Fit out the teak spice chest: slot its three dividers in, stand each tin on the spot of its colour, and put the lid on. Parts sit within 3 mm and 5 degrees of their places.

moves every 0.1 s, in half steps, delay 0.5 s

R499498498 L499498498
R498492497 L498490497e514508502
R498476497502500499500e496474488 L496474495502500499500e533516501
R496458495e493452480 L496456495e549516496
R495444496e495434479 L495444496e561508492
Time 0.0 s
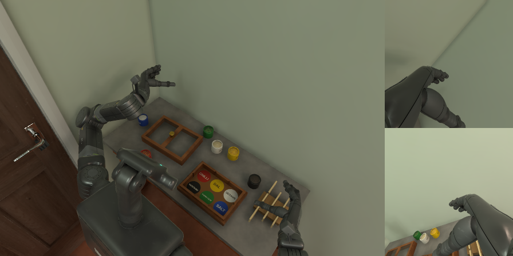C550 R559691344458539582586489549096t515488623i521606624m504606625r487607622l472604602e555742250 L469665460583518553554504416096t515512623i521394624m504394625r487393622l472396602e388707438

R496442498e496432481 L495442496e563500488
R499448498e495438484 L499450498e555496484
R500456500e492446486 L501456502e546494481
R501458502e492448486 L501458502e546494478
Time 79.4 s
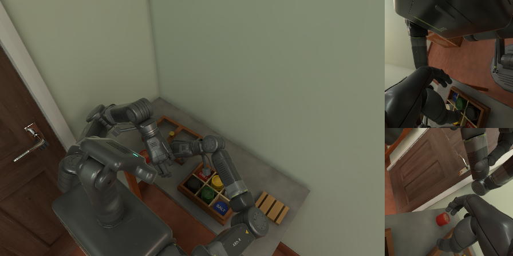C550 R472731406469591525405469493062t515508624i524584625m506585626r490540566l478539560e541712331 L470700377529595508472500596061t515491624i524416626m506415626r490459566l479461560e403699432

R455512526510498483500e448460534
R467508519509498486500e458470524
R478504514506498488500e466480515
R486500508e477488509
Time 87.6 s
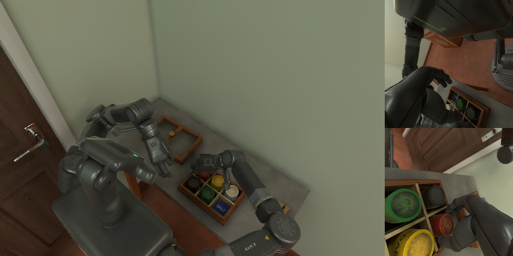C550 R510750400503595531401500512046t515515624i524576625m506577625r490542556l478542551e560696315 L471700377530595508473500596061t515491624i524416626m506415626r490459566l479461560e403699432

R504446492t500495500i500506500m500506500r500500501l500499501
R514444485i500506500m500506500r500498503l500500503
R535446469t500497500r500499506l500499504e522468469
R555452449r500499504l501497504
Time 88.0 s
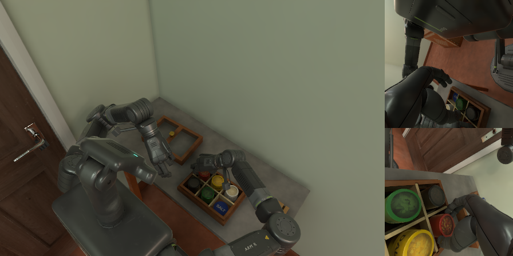C550 R510749400503595530401500512050t515513624i524578626m506578625r490542556l478542551e560696315 L471700377529595508472500596061t515491624i524416626m506415626r490459566l479461560e403699432

R572464436r499501505l501498505
R578480430r500501504
R578490427e522492422
R576492428r500500502l501500502 L499498498
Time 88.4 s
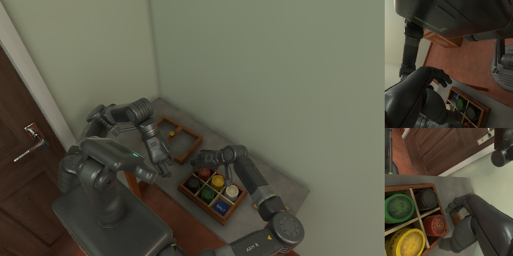C550 R511740399503595531401500512059t515510624i524583626m506583625r490541557l478541552e561692313 L471700377530595508473500596061t515491624i524416626m506415626r490459566l479461560e403699432

R578492430
R578492430r500499501
R578492430
R576492431e502486436
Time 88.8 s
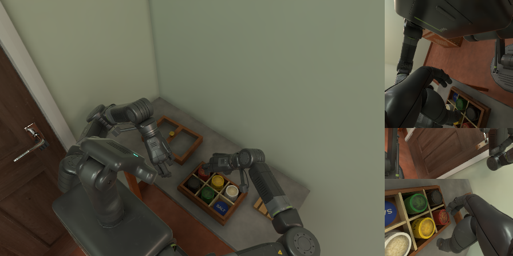C550 R524733388503595531401500512062t515508624i524584626m506585625r490541563l478539558e567688300 L471700377530595508473500596061t515491624i524416626m506415626r490459566l479461560e403699432

R574494432
R572492436
R563494444
R553494451
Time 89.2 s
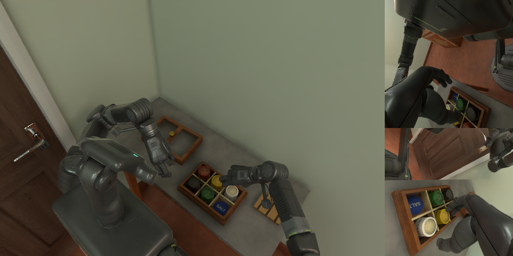C550 R540732373503595531401500512062t515508624i524585626m506585625r490541565l479539560e570687283 L471700377530595508473500596061t515491624i524416626m506415626r490459566l479461560e403699432

R540496460
R530494470
R516496485
hold
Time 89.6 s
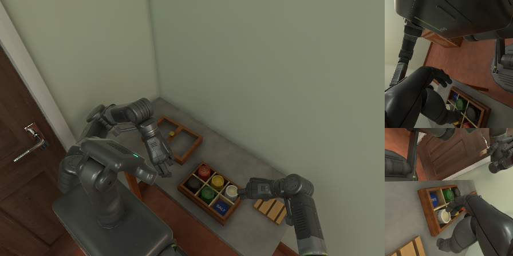C550 R556730360503595531401500512062t515508624i524585626m506585625r490540566l479539560e570685270 L471700377529595508472500596061t515491624i524416626m506415626r490459566l479461560e403699432

hold
R497498500
hold
hold
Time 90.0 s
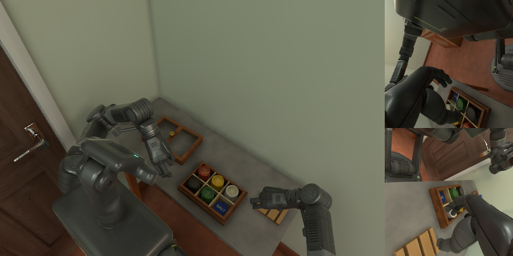C550 R565730351503595531401500512062t515508624i524585626m506585625r490540566l479539560e569685264 L471700377529595508472500596061t515491624i524416626m506415626r490459566l479461560e403699432

hold
R496496501 L496498498
hold
hold
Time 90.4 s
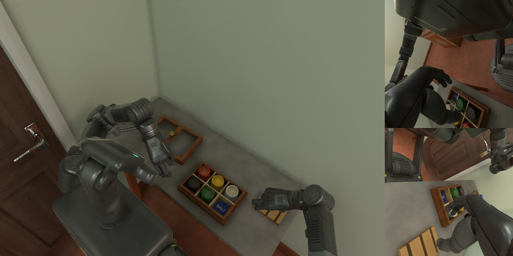C550 R566730350503595531401500512062t515508624i524585626m506585625r490540566l479539560e569685263 L471700377529595508473500596061t515491624i524416626m506415626r490459566l479461560e403699432

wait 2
L503498508499498498500
L515494526496490495500
L531490555494480489500e485522494
L541488589491468484500e480536487
L546494625490456483500e471546481
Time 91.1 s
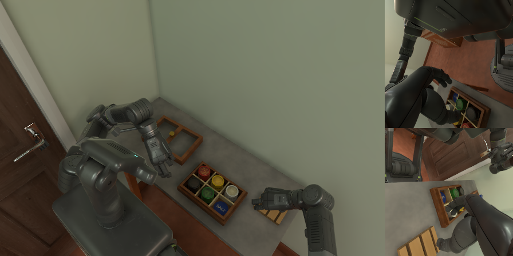C550 R566730351503595531401500512062t515508624i524585626m506585625r490540566l479539560e569685263 L471700377529595508473500596061t515491624i524416626m506415626r490459566l479461560e403699432

L536504663490444483500e459548475
L514522694492436486500e453550470
L483544719494430492500e447552465
L448568728496428498500e443548463
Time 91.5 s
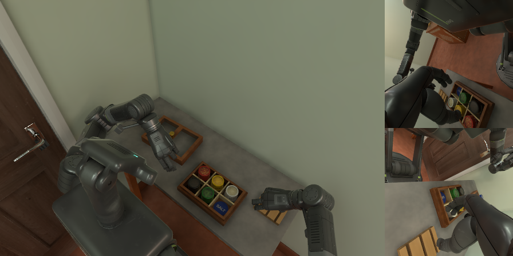C550 R566730351503595531401500512062t515508624i524585626m506585625r490540566l479539560e569685263 L475698384533594508464505593061t515491624i524416626m506415626r490459566l479461560e401701431

L408590725498426504500e439542461
L376602702500432513500e440536460
L353606671499438518500e446526461
R499498498 L348602635498446521500e451520464
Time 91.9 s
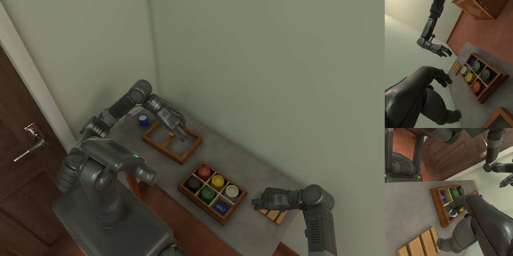C550 R566730351503595531401500512062t515508624i524585626m506585625r490540566l479539560e569685263 L482701419538591516432517571061t515491624i524416626m506415626r490459566l479461560e394710427

L358590600498454521500e457514469
L383568567500466517500e468510477
L421540538501478514500e478504484
L460518517
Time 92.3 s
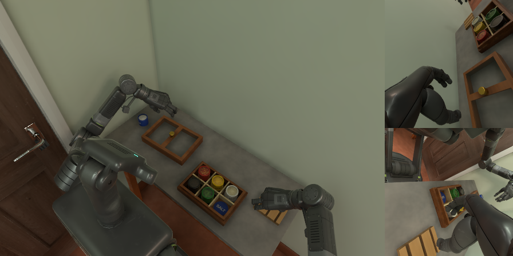C550 R565730351503595531401500512062t515508624i524585626m506585625r490540566l479539560e569685263 L462720463523593528406514530061t515491624i524416626m506415626r490459566l479461560e382719419

hold
hold
hold
L500498497
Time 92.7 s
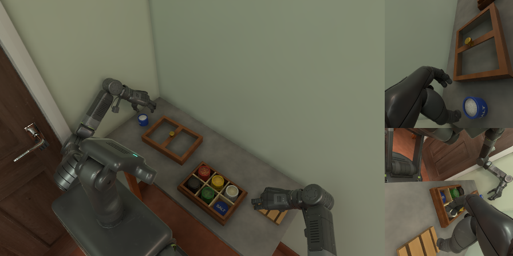C550 R565730351503595531401500512062t515508624i524585626m506585625r490540566l479539560e569685263 L435737482503595530400503502061t515491624i524416626m506415626r490459566l479461560e374722413

L500502497
L500520497
L500538497
L502550499
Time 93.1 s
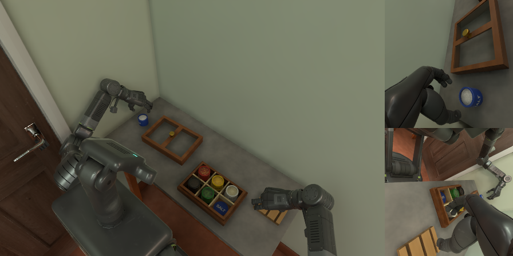C550 R565730351503595530401500512062t515508624i524585626m506585625r490540566l479539560e569685263 L432738484500595530400500499061t515491624i524416626m506415626r490459566l479461560e373722412

L500548500
L502540499
L500530497
hold
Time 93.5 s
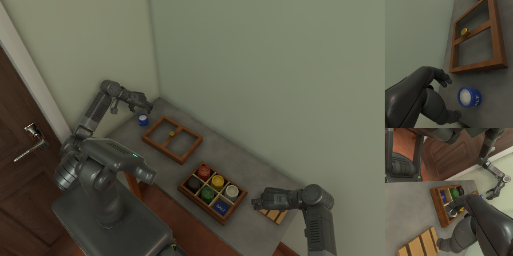C550 R565730351503595530401500512062t515508624i524585626m506585625r490540566l479539560e569685264 L432741484500595530400500499061t515491624i524416626m506415626r490459566l479461560e372723411

L499504498
L499498498502498499500
hold
L500496497500500500500
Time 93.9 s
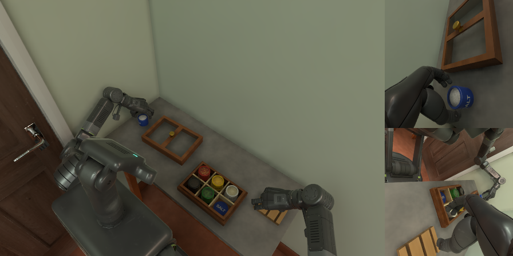C550 R565730351503595530401500512062t515508624i524585626m506585625r490540566l479539560e569685264 L432751484500595530400500499061t515491624i524416626m506415626r490459566l479461560e373726409

L502498499
L500498500
Lm500501500
Lt500495500i500504500m500505500
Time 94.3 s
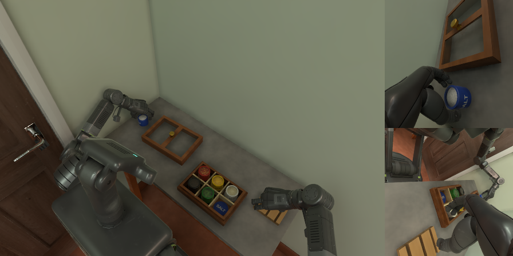C550 R565730351503595531401500512062t515508624i524585626m506585625r490540566l479539560e569685264 L432752484500595530400500499061t515491624i524416626m506415626r490459566l479461560e373727408

hold
Lt500495500i500504500m500505500
Lt500496500i500505500m500506500
Lt500496500i500505500m500506500
Lt500501500i500505500m500506500
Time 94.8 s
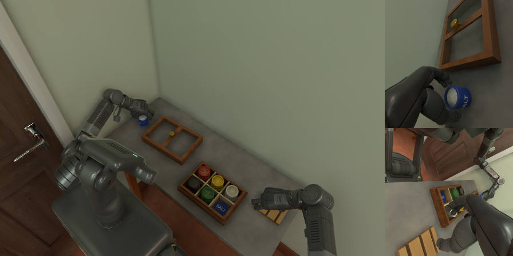C550 R565730351503595530401500512062t515508624i524585626m506585625r490540566l479539560e569685264 L432752484500595530400500499061t515491624i524416626m506415626r490459566l479461560e373727408

Lt500499500i500501500m500501499
Lt500491499i499503499m500503498r500500499l500500499
Lt501483498i499505499m500505498r500500497l500500497
Lt501480497i499508499m500508498l501500497
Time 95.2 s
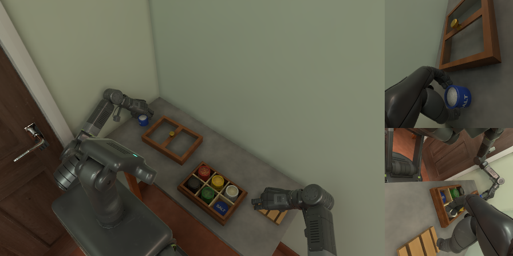C550 R565730351503595530401500512062t515508624i524585626m506585625r490540566l479539560e569685264 L432752484500595530400500499051t515486624i524420626m506421626r490459566l479461560e373727408

L500480497t501483497m500509498r500500497
L502454496t501482497i499510499m500510498r500500497l501499498
L511426484502504499500l500500498
L522412469500510500500r500500497l500500498
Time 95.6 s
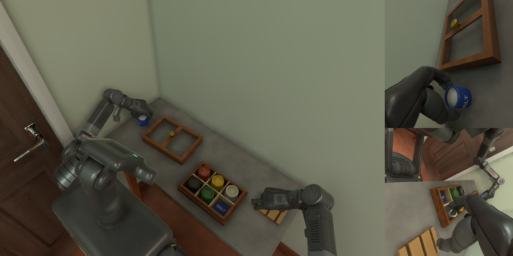C550 R565730351503595530401500512062t515508624i524585626m506585625r490540566l479539560e569685263 L432752484500595530400500499048t515486624i524423625m506423625r490459566l479461559e373727408

L538420447500516500500r500500497l500500498
L554440428500522500500e512498509
L563470414500526500500r500499497l500499498
L568486410500528500500
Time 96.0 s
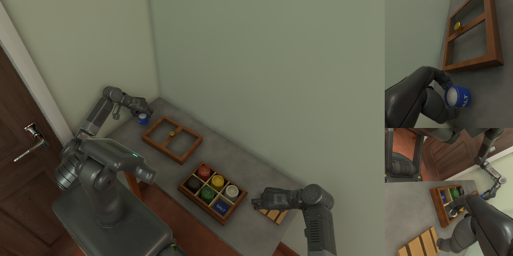C550 R565730351503595530401500512062t515508624i524585626m506585625r490540566l479539560e569685264 L432747483500595530400500499046t515484624i524423626m506423625r490460562l479460556e373726409

L568494410500528500500
L568496410499528498500r500499499l500499499
L568496410497528500500
L568496410498528501500e540518503
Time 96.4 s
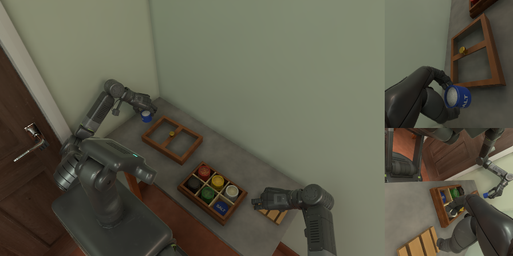C550 R565730351503595530401500512062t515508624i524585626m506585625r490540566l479539560e569685264 L441733472503595530401500511046t515485624i524423626m506424625r490460559l479460553e373723412

L568496410500528500500r500499499l500499499e546520501
L568498407499528498500e548520501
L568496410499528498500e551516505
L568496410499528498500e558514504
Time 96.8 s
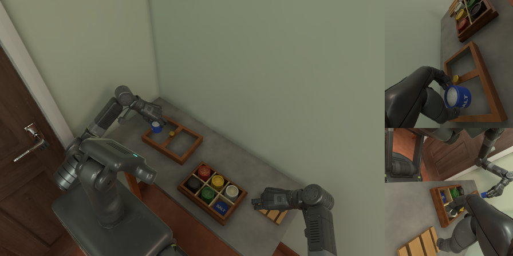C550 R565730351503595530401500512062t515508624i524585626m506585625r490540566l479539560e569685264 L455732453509595529405500531046t515485624i524423626m506424625r490458557l478459552e377726411

L566496411500528500500e564512502
L566496411500528500500e567512500
L566496411500528500500e572510499
L568496410499528498500e576510496
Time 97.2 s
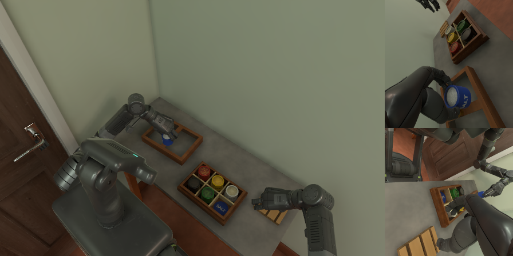C550 R566730351503595530401500512062t515508624i524585626m506585625r490540566l479539560e569685264 L470732435514595527413500549046t515485624i524423626m506424625r490458556l478458551e385730412

L566496411499528498500e578508492
L566496411499528498500e580504488
L568496410499528498500e582502484
L566496411500528500500e583498481
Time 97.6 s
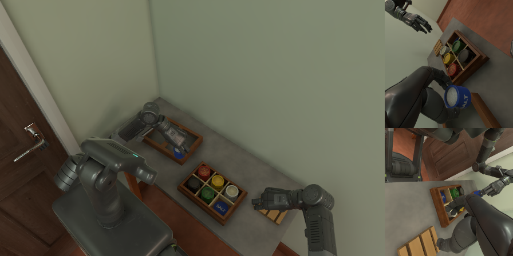C550 R566730351503595531401500512062t515508624i524585626m506585625r490540566l479539560e569685264 L484732416519595524424499565046t515485624i524423626m506424625r490457556l478458551e398732412

L566496411500528500500e585496477
L566496411499528498500e580488480
L564498412499528498500e569472496
L562500416499526498500e560454513
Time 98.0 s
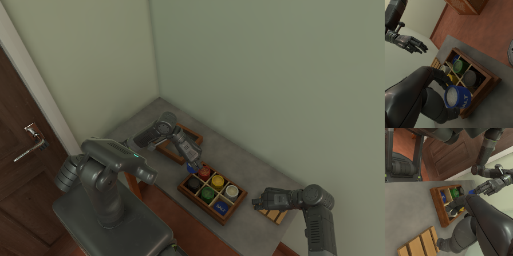C550 R566730351503595531401500512062t515508624i524585626m506585625r490540566l479539560e569685264 L498731398524595519439500579046t515485624i524423626m506424625r490457556l478458551e414734411

L557510425499524498500e549452516
L546524438499520498500e540474500
L531532457499514498500
L517536475499508498500
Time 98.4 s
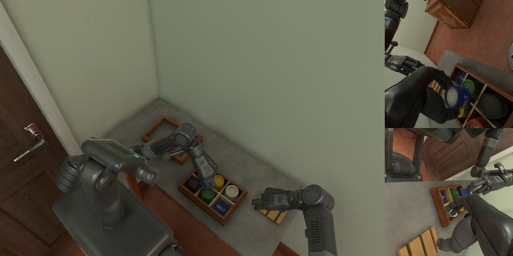C550 R566730350503595531401500512062t515508624i524585626m506585625r490540566l479539560e569685263 L513731379527595514456499590046t515485624i524423626m506424625r490457556l478458551e432733407

L506528491
L499514498
hold
hold
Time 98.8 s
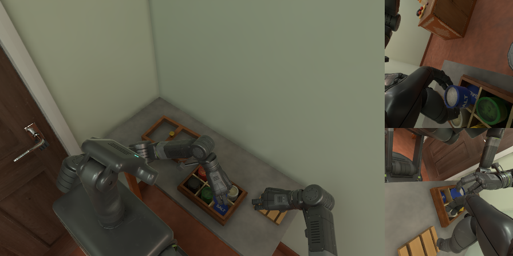C550 R566730351503595531401500512062t515508624i524585626m506585625r490540566l479539560e569685264 L524735364528595509471499596046t515485624i524423626m506424625r490457556l478458551e443725408

hold
hold
hold
hold
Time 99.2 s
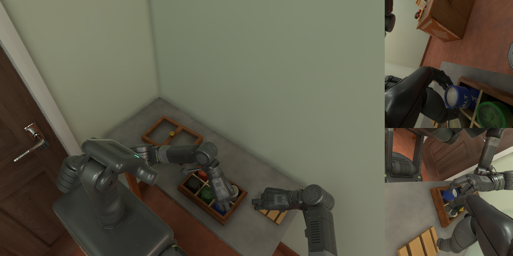C550 R566730351503595531401500512062t515508624i524585626m506585625r490540566l479539560e569685264 L526740362529595508473500596046t515485624i524423626m506424625r490457556l478458551e443727406

hold
L496508501498500501500
L497520502
L498528501498500501500
L498528501
L497526500
L497522500
L497514500
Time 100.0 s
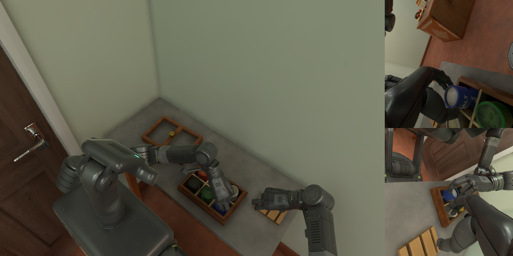C550 R566730351503595531401500512062t515508624i524585626m506585625r490540566l479539560e569685263 L526741363528596508473500596046t515485624i524423626m506424625r490457556l478458551e443727406

L497510500
hold
hold
hold
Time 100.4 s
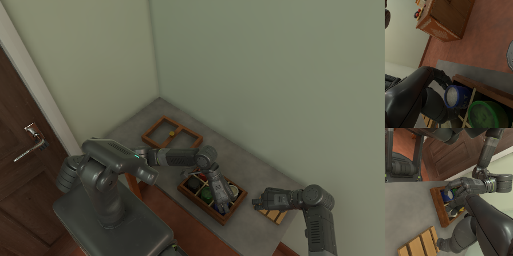C550 R566730351503595531401500512062t515508624i524585626m506585625r490540566l479539560e569685263 L526747363528596507473500596046t515485624i524423626m506424625r490457556l478458551e441729405

Lt501491499i500505499m500505499
Lt500499500i500501500m500501500
L497496500t500501500i500499500m500499500
L497492500t500501500i500498500m500498500
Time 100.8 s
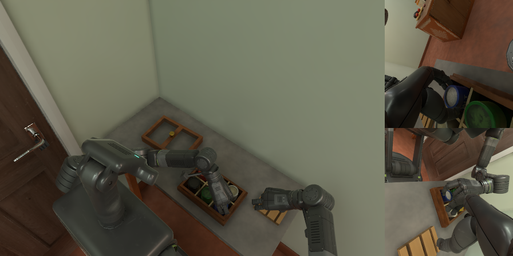C550 R566730351503595531401500512062t515508624i524585626m506585625r490540566l479539560e569685263 L526750363528596507473501596047t515485624i524423626m506423626r490457556l478458551e440730404

L497476500t500502500i500497500m500498500
L495460504t500502500i500497500m500497500
L482456526498490501500t500505500i500494500m500493500r500500503l500502503
L467462552497478502500r500501504l500501503
L452474576496468501500t500503500r500502507l501502506
L444484586495462496500t500501500m500499500l501501503
L441492591495460496500i499500500r499500504
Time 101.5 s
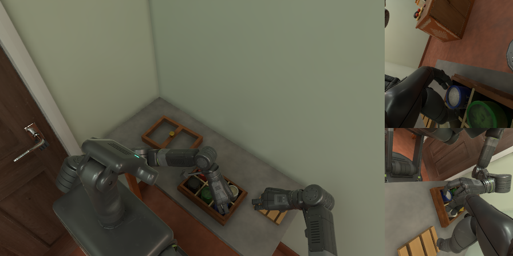C550 R566730351503595531401500512062t515508624i524585626m506585625r490540566l479539560e569685264 L526747363528596508473500596051t515487624i524421626m506421626r490457556l478458551e441730404

L441496591496460495500r500500502l500500502
L442498590496462495500r500500502
L444496592498460494500
L444496592498460494500r500500502l500500502
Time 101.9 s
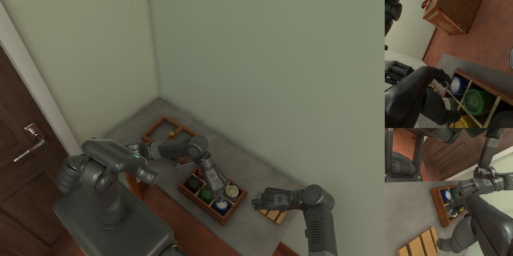C550 R566730351503595531401500512062t515508624i524585626m506585625r490540566l479539560e569685264 L519740374526596510458502591061t515491624i524415626m506415626r490459561l478460555e435728410

L442496590498462494500e417498499
L441496591496462498500
L442496590494462499500l501501501
L444496592494460502500
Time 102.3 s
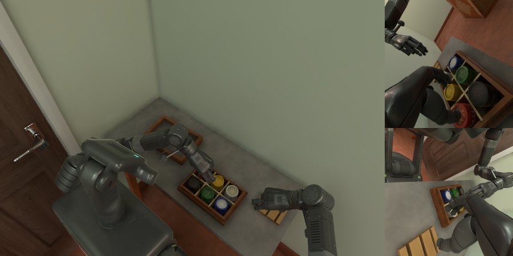C550 R566730351503595531401500512062t515508624i524585626m506585625r490540566l479539560e569685263 L507740393526595514434507575061t515492624i523415626m506415626r490459565l478460558e415729415

L445496591494460505500
L448494588490462507500
L450496587487464510500
L452496583486466511500
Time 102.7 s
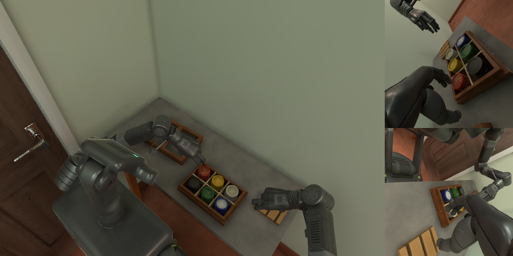C550 R566730351503595531401500512062t515508624i524585626m506585625r490540566l479539560e569685263 L496739412524595519416511554061t515492624i523415626m506415626r490459566l478460559e398729415

L454496579486466511500
L458498571487470510500
L462500560490474507500
L470504550494478505500
